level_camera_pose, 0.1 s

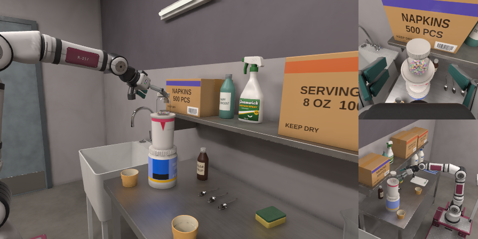R -106 56 948, 51 49 71, 81 0 -59, 120. Camera 1408, 0 17 98, 100 -2 0
R474514487551549571581500441120

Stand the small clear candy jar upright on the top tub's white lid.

R469508481552550570581500441120
